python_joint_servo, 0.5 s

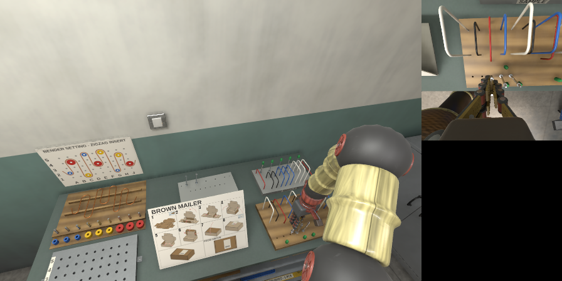R joints 43 16 41 99 0 23 -43, 381 -326 987, 0 0 -100, 0 -100 0, 4. Torso joints 399. Base. Camera 59 164 1898, 72 -19 -67, -25 -97 0
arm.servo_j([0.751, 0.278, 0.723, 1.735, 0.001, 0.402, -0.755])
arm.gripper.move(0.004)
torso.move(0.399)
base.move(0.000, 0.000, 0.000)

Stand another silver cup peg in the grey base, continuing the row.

arm.servo_j([0.747, 0.100, 0.608, 1.801, -0.001, 0.636, -0.751])
arm.gripper.move(0.000)
